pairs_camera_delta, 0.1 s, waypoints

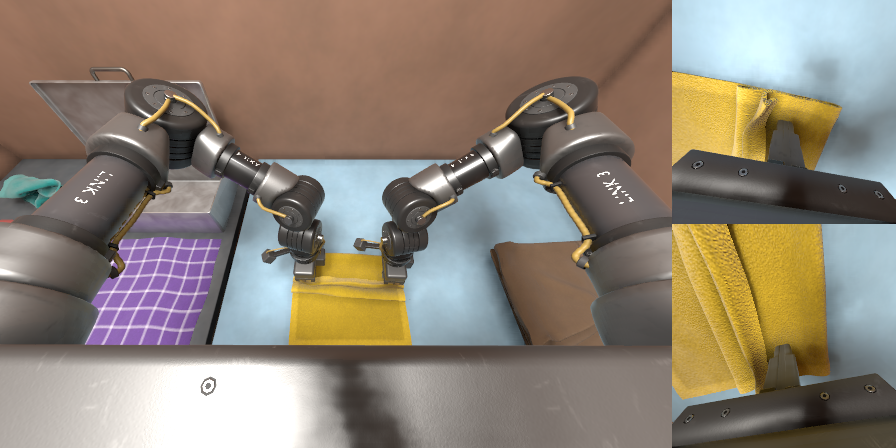R 138 137 668, 0 54 84, 3 -84 54, 0. L -71 131 672, 0 54 84, 3 -84 54, 0. Base. Head 0 57. Camera 1504, 0 -54 -84

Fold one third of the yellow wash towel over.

R: position x=+1 y=-10 z=+10 rotation rx=-0.1 ry=+0.0 rz=+0.1 | L: position x=+0 y=-11 z=+9 rotation rx=-0.1 ry=+0.0 rz=+0.0 | base forward=+0 left=+0 turn_left=+0.0 | head pan=+0.1 tilt=-0.4
